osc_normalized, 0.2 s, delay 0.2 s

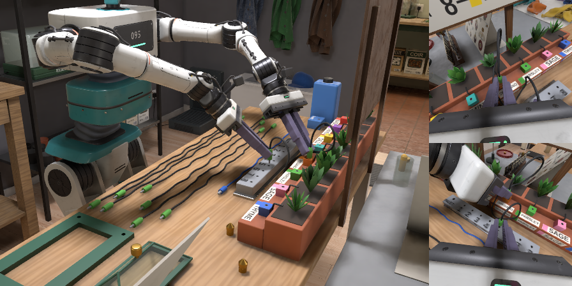R 609 -65 935, 68 27 -69, 37 -93 0, 12. L 712 -30 953, 64 -35 -69, -48 -88 0, 11. Base. Camera 943 -1114 1412, -39 84 -38, 90 43 2

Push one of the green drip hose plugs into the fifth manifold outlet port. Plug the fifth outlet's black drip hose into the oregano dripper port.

[0.000, 0.000, -0.039, 0.002, 0.008, -0.001, 1.00, 0.000, 0.000, 0.000, 0.000, 0.000, 0.000, 0.99, 0.000, 0.000, 0.000]
